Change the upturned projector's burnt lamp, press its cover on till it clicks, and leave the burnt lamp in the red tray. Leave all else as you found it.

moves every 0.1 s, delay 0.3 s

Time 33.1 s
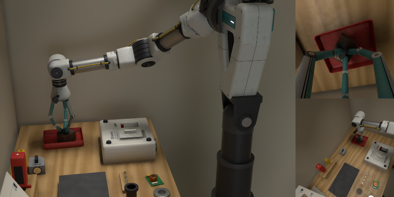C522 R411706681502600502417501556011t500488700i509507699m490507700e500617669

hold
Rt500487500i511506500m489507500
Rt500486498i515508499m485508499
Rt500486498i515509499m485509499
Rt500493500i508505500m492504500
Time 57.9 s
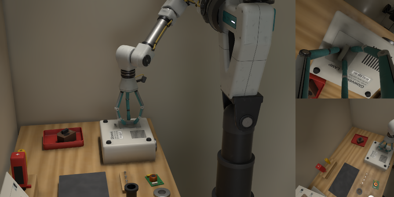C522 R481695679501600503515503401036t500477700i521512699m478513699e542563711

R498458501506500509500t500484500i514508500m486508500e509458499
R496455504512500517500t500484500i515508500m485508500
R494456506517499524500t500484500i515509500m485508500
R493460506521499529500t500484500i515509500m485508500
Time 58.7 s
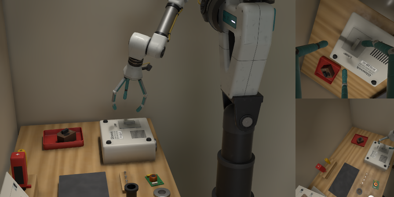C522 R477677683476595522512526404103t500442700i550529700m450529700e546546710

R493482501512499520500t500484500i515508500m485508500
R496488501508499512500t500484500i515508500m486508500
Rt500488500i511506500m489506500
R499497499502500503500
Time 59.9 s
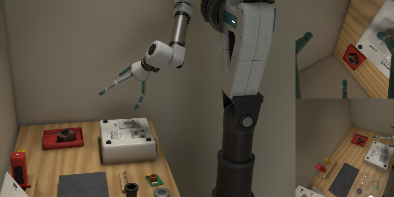C522 R471665687444570543498551414175t500404699i583548699m416548699e547552711

hold
hold
hold
hold
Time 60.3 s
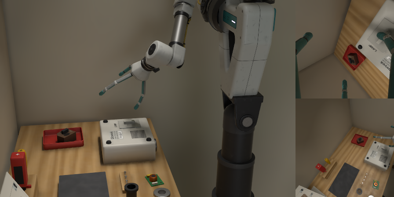C522 R471665687444570543498551414175t500404699i583548699m416548699e547552711

done
